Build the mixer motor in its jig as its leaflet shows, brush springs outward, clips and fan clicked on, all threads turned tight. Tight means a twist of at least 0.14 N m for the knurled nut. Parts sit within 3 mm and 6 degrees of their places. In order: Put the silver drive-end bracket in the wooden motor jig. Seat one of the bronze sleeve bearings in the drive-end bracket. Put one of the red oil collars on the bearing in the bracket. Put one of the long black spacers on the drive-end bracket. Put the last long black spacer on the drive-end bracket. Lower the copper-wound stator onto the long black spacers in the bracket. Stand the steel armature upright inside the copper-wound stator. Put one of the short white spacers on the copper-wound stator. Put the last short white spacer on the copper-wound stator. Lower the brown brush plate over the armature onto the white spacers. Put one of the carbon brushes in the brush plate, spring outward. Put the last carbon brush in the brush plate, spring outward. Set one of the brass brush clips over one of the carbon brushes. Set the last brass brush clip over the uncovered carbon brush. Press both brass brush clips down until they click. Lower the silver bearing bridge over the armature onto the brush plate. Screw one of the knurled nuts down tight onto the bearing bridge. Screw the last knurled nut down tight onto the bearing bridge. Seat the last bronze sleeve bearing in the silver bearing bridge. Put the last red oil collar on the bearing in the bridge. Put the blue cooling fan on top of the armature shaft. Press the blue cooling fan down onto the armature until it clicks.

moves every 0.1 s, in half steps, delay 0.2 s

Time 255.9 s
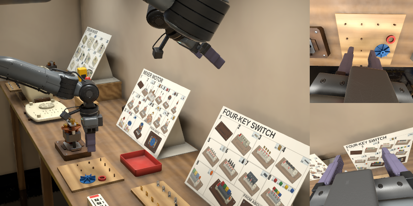C518 R538560546567565536541509409094e516516444 L442658598499600500527500404037e364563575

L537546436500508500500
L530536449500506500500
L520524465
L509514480498502500500
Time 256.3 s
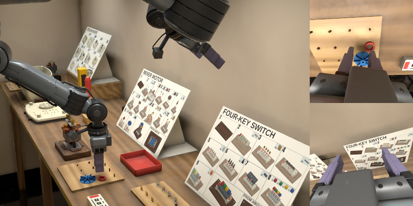C518 R538560546567565536541509409094e516516444 L450668584500600501521501402037e376563574

L504504494
hold
hold
hold
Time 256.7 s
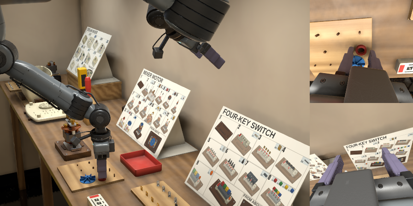C518 R538560546566565536541509409094e516516444 L452670582500600500520500402037e378563573

L500510500
L500518500
L500518500
L500516500
L500510500
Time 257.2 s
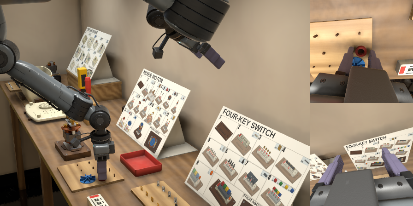C518 R538560546567565536541509409094e516516444 L452673582500600500520500402037e380563574

hold
hold
L500500500500500500479
hold
hold
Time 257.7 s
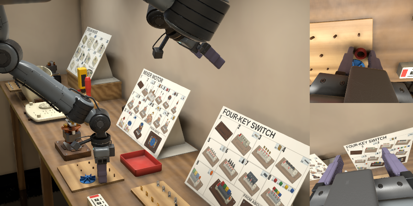C518 R538560546566565536541509409094e516516444 L452674582500600500520500402037e382562574

hold
hold
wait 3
L500484500
L498466504500498500500
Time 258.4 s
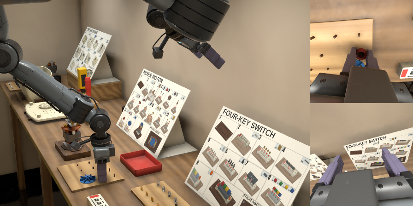C518 R538560546566565536541509409094e516516444 L452674582500600500520500402026e382562574

L487454519500484500500
L476448541500468500500
L465446560500452500500
L456448576500440500500
